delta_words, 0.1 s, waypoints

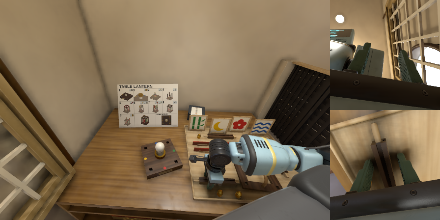R 195 582 277, 1 100 0, 5 0 100, 45. L -282 406 -74, -19 -87 45, -96 8 -26, 52. Base. Camera 1453, 0 57 82, 100 0 0

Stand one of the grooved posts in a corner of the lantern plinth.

R right 0 tipaway 0 close 40 L away 1 tipaway 0 B500500500
